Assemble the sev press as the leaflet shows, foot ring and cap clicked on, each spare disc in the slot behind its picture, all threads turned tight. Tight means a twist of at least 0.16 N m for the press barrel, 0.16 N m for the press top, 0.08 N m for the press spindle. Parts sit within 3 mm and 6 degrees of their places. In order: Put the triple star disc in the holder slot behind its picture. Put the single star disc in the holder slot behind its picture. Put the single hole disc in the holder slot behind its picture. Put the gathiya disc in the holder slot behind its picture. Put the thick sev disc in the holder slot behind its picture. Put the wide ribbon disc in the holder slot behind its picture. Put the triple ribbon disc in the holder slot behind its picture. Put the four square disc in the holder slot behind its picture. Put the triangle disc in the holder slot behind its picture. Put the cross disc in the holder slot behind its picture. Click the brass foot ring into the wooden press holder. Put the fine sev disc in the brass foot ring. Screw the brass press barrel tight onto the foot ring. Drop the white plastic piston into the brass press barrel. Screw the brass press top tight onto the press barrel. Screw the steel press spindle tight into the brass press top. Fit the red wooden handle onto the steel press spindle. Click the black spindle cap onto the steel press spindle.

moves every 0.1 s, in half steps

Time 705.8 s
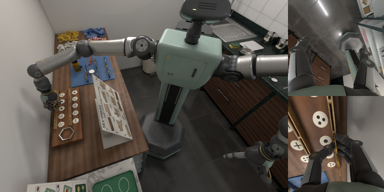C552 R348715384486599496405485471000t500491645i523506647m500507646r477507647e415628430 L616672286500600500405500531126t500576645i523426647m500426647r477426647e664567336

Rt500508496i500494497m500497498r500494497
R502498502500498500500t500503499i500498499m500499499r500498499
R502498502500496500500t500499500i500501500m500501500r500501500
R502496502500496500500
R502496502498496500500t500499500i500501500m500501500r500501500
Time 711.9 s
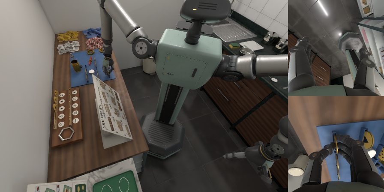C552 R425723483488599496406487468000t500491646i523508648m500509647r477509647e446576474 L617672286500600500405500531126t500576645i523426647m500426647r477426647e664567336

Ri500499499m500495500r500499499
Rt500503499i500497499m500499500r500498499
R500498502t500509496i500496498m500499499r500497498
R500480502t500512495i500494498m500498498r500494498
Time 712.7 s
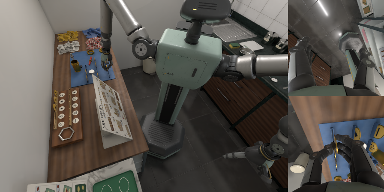C552 R424707481488599496406487468000t500492645i523507647m500508646r477508647e451565469 L617672286500600500405500531126t500576645i523426647m500426647r477426647e664567336

R469422454
R454450434
R442476419
R435492410
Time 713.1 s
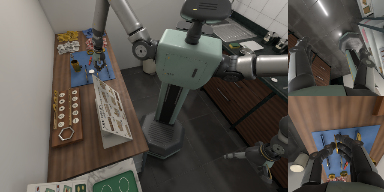C552 R415697468488599496406487468000t500492645i523507647m500508646r477508647e453556459 L617672286500600500405500531126t500576645i523426647m500426647r477426647e664567336

R437498412
R437498412
R437496410
R438496408e463516467
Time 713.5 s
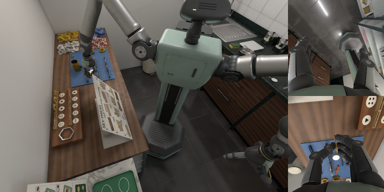C552 R398697445488599496406487468000t500492645i523507647m500508646r477508647e446558453 L616672286500600500405500531126t500576645i523426647m500426647r477426647e664567336

R439498412e463518465
R437498412e463522467
R439498410
R439498410
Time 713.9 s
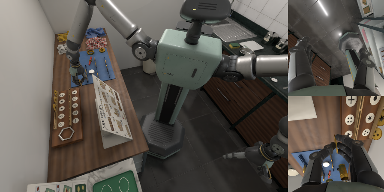C552 R384697425488599496406488468000t500492645i523507647m500508646r477508647e438563445 L616672286500600500405500531126t500576645i523426647m500426647r477426647e664567336

R441498410
R442496407e462534457
R444496405500502502500e463534451
R446498405e464538449
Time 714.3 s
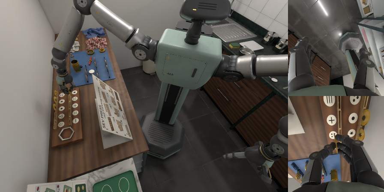C552 R371697404488599496406487468000t500492645i523507647m500508646r477508647e429571436 L616672286500600500405500531126t500576645i523426647m500426647r477426647e664567336

R450498404e466540444
R450496402e469542436
R452496402e473542427
R456502403e479544422
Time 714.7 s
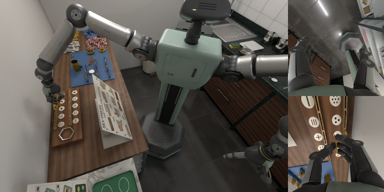C552 R359697382488599497406488468000t500492645i523507647m500508646r477508647e423580422 L616672286500600500405500531126t500576645i523426647m500426647r477426647e664567336

R461508413e481548426
R472524429e483552438
R481538454e486552458
R491540477e488546475
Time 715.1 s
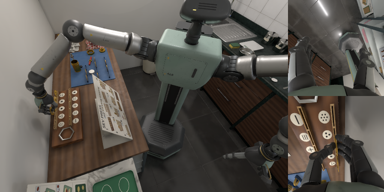C552 R353703369488599497406487468000t500492645i523507647m500508646r477508647e419591409 L616672286500600500405500531126t500576645i523426647m500426647r477426647e664567336

R497534494e492532487
R500520500
hold
R504498501498500500500
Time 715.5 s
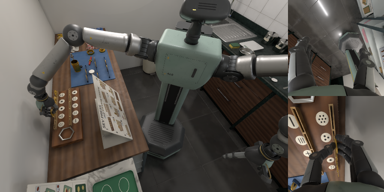C552 R353708368487599496406487468000t500492645i523507647m500508646r477508647e418595407 L616672286500600500405500531126t500576645i523426647m500426647r477426647e664567336

R504496501
hold
hold
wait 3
R504494501
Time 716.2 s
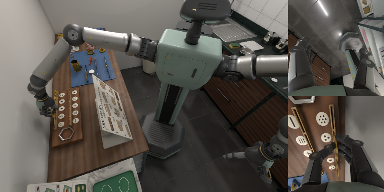C552 R353708368488599496406487468000t500492645i523507647m500508646r477508647e418595408 L616672286500600500405500531126t500576645i523426647m500426647r477426647e664567336

hold
hold
hold
R500506502500502500500
R499516504500504500500
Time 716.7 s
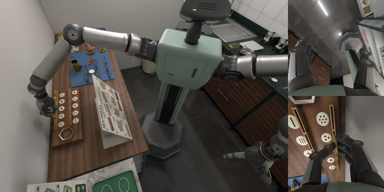C552 R353708368488599496406487469000t500492645i523507647m500508646r477508647e418595408 L616672286500600500405500531126t500576645i523426647m500426647r477426647e664567336

R501520506500504500500
R503520504
R502520502
R502518502
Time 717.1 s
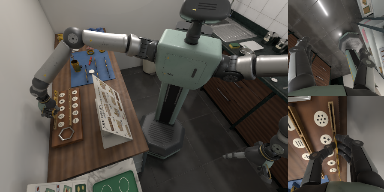C552 R353714369488599497405487471000t500492645i523507647m500508646r477508647e417599407 L616672286500600500405500531126t500576645i523426647m500426647r477426647e664567336

R502510502
hold
hold
R502498502500498500500t500509496i500494497m500497498r500495498
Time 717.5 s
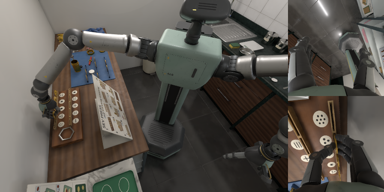C552 R353715369488599496405487471000t500492645i523507647m500508646r477508647e417600406 L616672286500600500405500531126t500576645i523426647m500426647r477426647e664567336

Rt500503499i500498500m500499500r500498500
R502496502500496500500t500499500i500501500m500501500r500501500
hold
R502498502500496500500t500499500i500501500m500501500
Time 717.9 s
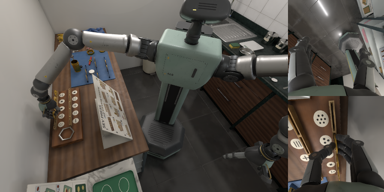C552 R353715369488599496406487468001t500490646i523508648m500509646r477509647e417600406 L616672286500600500405500531126t500576645i523426647m500426647r477426647e664567336

R502494502m500501500r500501500
R502472502500498502500t500497500i500503500m500503500r500503500
R505450507t500492499i500507499m500507500r500506500
R508436529t500490499i500509499m500510500r500509499
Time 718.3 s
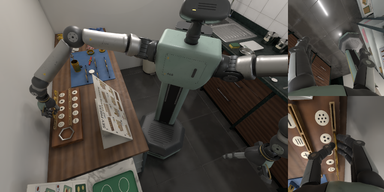C552 R353710369487599496407486467007t500488645i523511647m500512646r477512647e417596409 L616672286500600500405500531126t500576645i523426647m500426647r477426647e664567336

R513440561t500490499i500509499m500510500r500509499e508452555
R516458587m500506500r500506500e508460572
R518482600m500502500e511470577
R520496608t500499500e513478577
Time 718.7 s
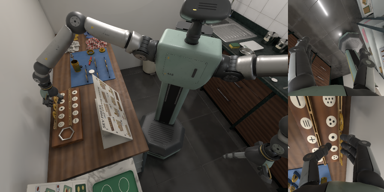C552 R356702386487599496407486467024t500479645i523520646m500521646r477520647e419587425 L617672287500600500405500531126t500576645i523426647m500426647r477426647e664567336

R519496606m500499500e516476568
R521498606e520472558
R522498608e523470549
R522498608e524472543
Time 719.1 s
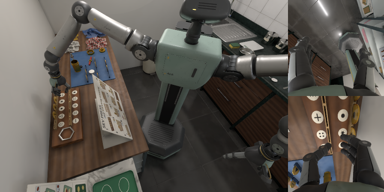C552 R360702409487599496407487467024t500478645i523520646m500520646r477520647e424581439 L616672286500600500405500531126t500576645i523426647m500426647r477426647e664567336

R522496610e524474539
R522498608e523478535
R520498608e521482533
R519498606e521486531
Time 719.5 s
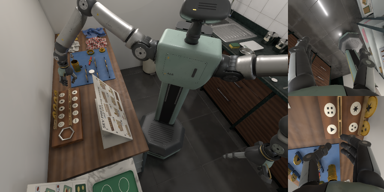C552 R364702433487599496407487467024t500478645i523520646m500520646r477520647e429576447 L616672286500600500405500531126t500576645i523426647m500426647r477426647e664567336

R522498608e518488530
R522498608e516492528
R520496608e516496528
R522498610500502500500e514502530
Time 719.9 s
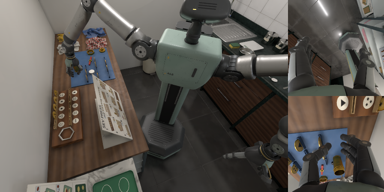C552 R369701457487599496407487467024t500478645i523520646m500520646r477520647e433574454 L616672286500600500405500531126t500576645i523426647m500426647r477426647e664567336

R522500608e512506531
R519502604e508510529
R520510594
R514524573
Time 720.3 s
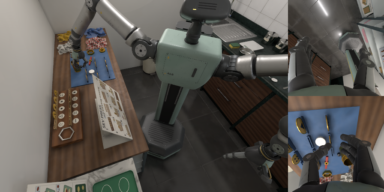C552 R373703479488599496406487468024t500478645i523520646m500520646r477520647e435576461 L616672286500600500405500531126t500576645i523426647m500426647r477426647e664567336

R509536549
R506540525
R503534510
R503520504
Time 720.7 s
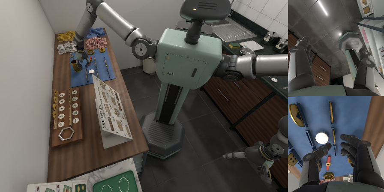C552 R374711486488599496406487467024t500478645i523520646m500520646r477520647e433583464 L616672286500600500405500531126t500576645i523426647m500426647r477426647e664567335

hold
hold
hold
hold
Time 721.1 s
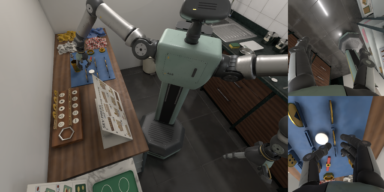C552 R374712486488599496406487467024t500478645i523520646m500520646r477520647e433584464 L616672286500600500405500531126t500576645i523426647m500426647r477426647e664567335

hold
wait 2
R504514499t500501500i500499500m500499500r500498500
R504530499t500504500i500495500m500496500r500495500
R502536500m500496500r500495500
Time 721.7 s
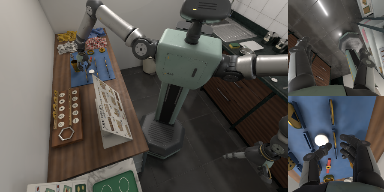C552 R374716486488599496406487467020t500480645i523518646m500518646r477517647e432586464 L616672286500600500405500531126t500576645i523426647m500426647r477426647e664567336

R500532500t500504500i500495500m500496500r500495500
R502528500t500504500i500495500m500495500r500495500
R502518502t500504500i500495500r500495500
R504508501t500504500i500495500m500495500r500494500
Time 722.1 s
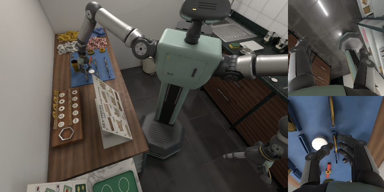C552 R374722485488599496406487467012t500484645i523513647m500513646r477512647e430591464 L616672286500600500405500531126t500576645i523426647m500426647r477426647e664567335

Rt500504500i500495500m500495500r500494500
Rt500504500i500495500m500495500r500494500
Rt500504500i500495500m500495500r500495499
R500498502t500504500i500496500m500495500
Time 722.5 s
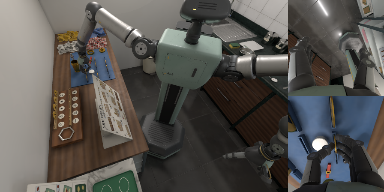C552 R374722485488599496406487467001t500488645i523507647m500507647r477506647e430591464 L616672286500600500405500531126t500576645i523426647m500426647r477426647e664567335

R500494502t500499500i500499500m500500499r500499500
R502476502t500504498i500498499m500499499r500497499
R504454501t500508496i500496498m500498498r500495498
R504430499t500511495i500495497m500496498r500494497
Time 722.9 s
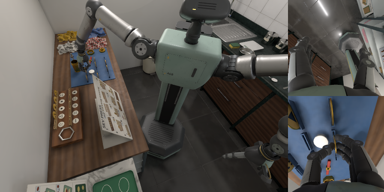C552 R374715485488599496406487467000t500489644i523506647m500506646r477505647e432588464 L616672286500600500405500531126t500576645i523426647m500426647r477426647e664567336

R501414492t500509496e522440487
R498412472t500509496m500496499
R494420446i500495498r500495498
R493446420
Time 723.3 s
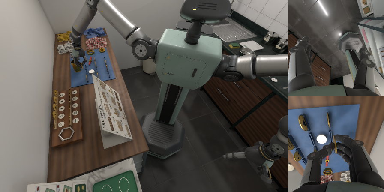C552 R373698477487599496406487468000t500490644i523506646m500506646r477505646e437574460 L616672286500600500405500531126t500576645i523426647m500426647r477426647e664567336

R490472402
R488488391e493482463
R489496393e487490464
R489498393e485498466
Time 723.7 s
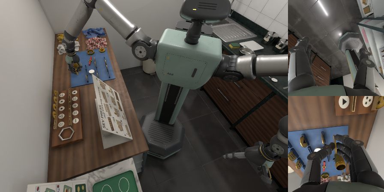C552 R370696453487599496406487468000t500490644i523506646m500506646r477505646e436569453 L616672286500600500405500531126t500576645i523426647m500426647r477426647e664567336

R490498390e485502468
R491498392e483506468
R491498392e481508466
R489498393e479512465
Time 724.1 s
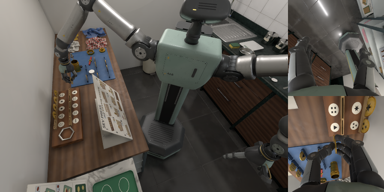C552 R367696428487599496406487468000t500490644i523506646m500506646r477505646e432570445 L616672286500600500405500531126t500576645i523426647m500426647r477426647e664567336

R488496391e476516461
R490498390e476520459
R488498391e475524455
R491498392e475526451
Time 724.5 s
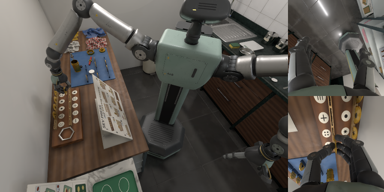C552 R364696404488599496406487468000t500490644i523506646m500506646r477505646e427574436 L616672286500600500405500531126t500576645i523426647m500426647r477426647e664567336

R491496392498502500500e476526445
R488496391e479526436
R489496393
R491496392
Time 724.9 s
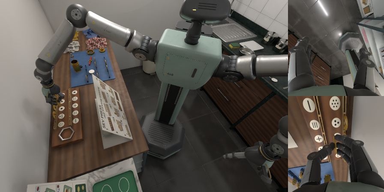C552 R361696380488599496406487469000t500490644i523506646m500506646r477505646e423580423 L616672286500600500405500531126t500576645i523426647m500426647r477426647e664567336

R491498392
R489502395e492536416
R493512408
R496526430
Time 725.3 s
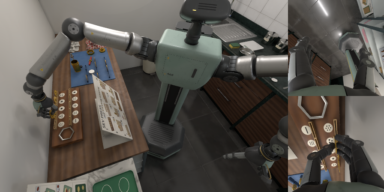C552 R358698358488599496406487468000t500490644i523506646m500506646r477505646e421587405 L616672286500600500405500531126t500576645i523426647m500426647r477426647e664567336

R497538450
R499542476
R501534494
R500518502
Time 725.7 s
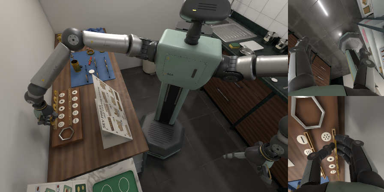C552 R358706353487599496406487469000t500490644i523506646m500506646r477505646e420594398 L616672286500600500405500531126t500576645i523426647m500426647r477426647e664567336

hold
R502496502500500500500
hold
hold
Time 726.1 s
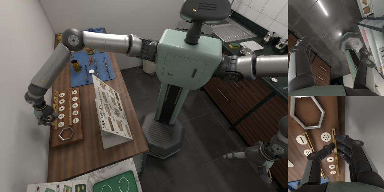C552 R358707353488599496406487469000t500490644i523506646m500506646r477505646e420595398 L616672286500600500405500531126t500576645i523426647m500426647r477426647e664567336

Rm500495498
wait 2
R502504500500498502500
R500512500499496504500
R500516500499496504500
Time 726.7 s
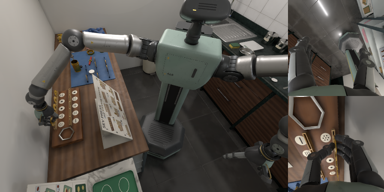C552 R357709352486599496407486467000t500490644i523506646m500506646r477505646e420596397 L616672286500600500405500531126t500576645i523426647m500426647r477426647e664567336

R500516502
R502516502
R502516502
R502514502498498500500
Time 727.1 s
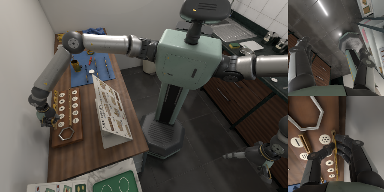C552 R357713352485599495407485466000t500490644i523506646m500506646r477505646e420598397 L616672286500600500405500531126t500576645i523426647m500426647r477426647e664567336

R502512502
R502508502500500500500
hold
hold
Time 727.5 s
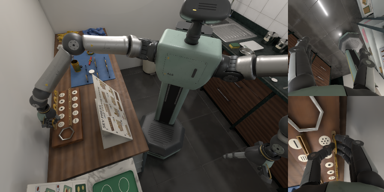C552 R357715352485599495407485466000t500490644i523506646m500506646r477505646e419600396 L617672286500600500405500531126t500576645i523426647m500426647r477426647e664567336

hold
R502500502500498500500t500506497i500496498m500496498r500497499
R502500502500496500500t500502499i500499499m500499499r500499499
Rt500499500i500501500m500501500r500501500
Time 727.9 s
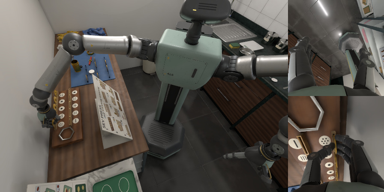C552 R357715352485599495408485465000t500490644i523506646m500506646r477505646e419600396 L617672286500600500405500531126t500576645i523426647m500426647r477426647e664567336

R500498502500496500500
Rt500499500i500501500m500501500r500501500
R503494504500496500500t500499500i500501500m500501500r500501500
R503474504t500497500i500503500m500503500r500503500
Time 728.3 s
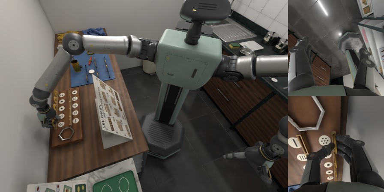C552 R357715352486599495409485462002t500488644i523508646m500507646r477506646e419599397 L616672286500600500405500531126t500576645i523426647m500426647r477426647e664567336

R503454506500498500500t500493500i500508500m500508500r500509500
R508444525500488500500t500490500i500511500m500511500r500513500
R509444549500474500500
R513462565500458500500t500496501m500506501e504454558
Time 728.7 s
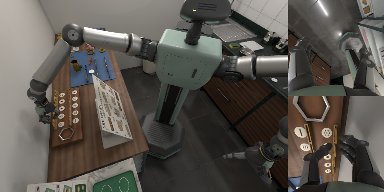C552 R358704358486599493413485453019t500480644i523517646m500517646r477517646e420591405 L616672286500600500405500531126t500576645i523426647m500426647r477426647e664567336

R517482574500444500500i500503500e504462556
R515494579500440500500e504472556
R516498583500438500500e507474549
R518498580500440500500
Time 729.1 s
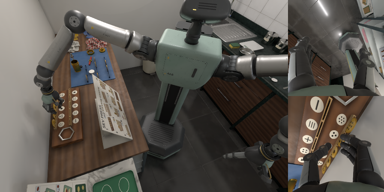C552 R361702372490599488437484424023t500479645i523520646m500519647r477520646e421583418 L616672286500600500405500531126t500576645i523426647m500426647r477426647e664567336

R518496580502440500500
R515496579502440500500
R516498581500438500500
R515500579500440500500e507486509
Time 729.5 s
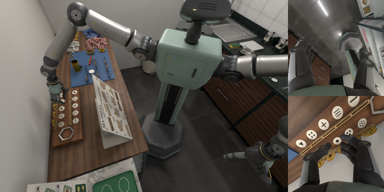C552 R365702392497599485484485402023t500479645i523520646m500519647r477520646e423578425 L616672286500600500405500531126t500576645i523426647m500426647r477426647e664567336

R518500580502440498500
R517498578502440500500
R517498578500440500500
R518498580500438500500
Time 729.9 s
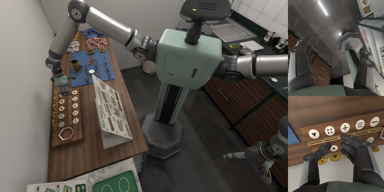C552 R368702407503599486523486404023t500479645i523520646m500519647r477520646e425576427 L616672286500600500405500531126t500576645i523426647m500426647r477426647e664567336

R516498581500438500500
R515498579500440500500e498502488
R515498579500440500500
R515498579500440500500
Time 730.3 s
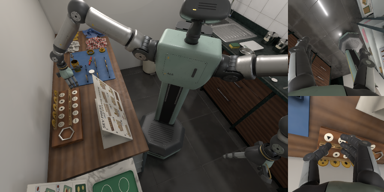C552 R372702426510599490569486429023t500479645i523520646m500519647r477520646e425576425 L616672286500600500405500531126t500576645i523426647m500426647r477426647e664567336

R518500580500438500500
R520500580500438502500
R517498578500440502500
R517498578500440500500
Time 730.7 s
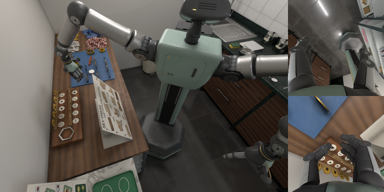C552 R375702441512599494592486462023t500479645i523520646m500519647r477520646e424578424 L616672286500600500405500531126t500576645i523426647m500426647r477426647e664567336

R518500580500440500500
R518504580500440500500e487526492
R517510576500440500500
R515520561500448502500
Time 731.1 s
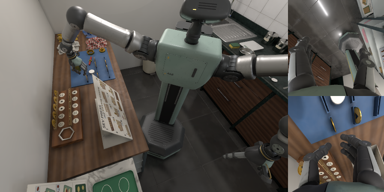C552 R379703459514599501599486507023t500479645i523520646m500519647r477520646e421583423 L616672286500600500405500531126t500576645i523426647m500426647r477426647e664567336

R513532547500456502500
R508534525500474500500
R503532510
R502518502
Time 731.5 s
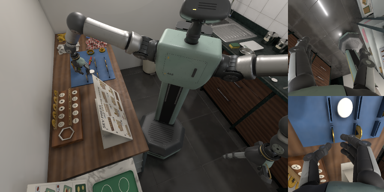C552 R380711467513599504593486533023t500479645i523520646m500519647r477520646e418590425 L616672286500600500405500531126t500576645i523426647m500426647r477426647e664567336

R502504502
hold
hold
hold
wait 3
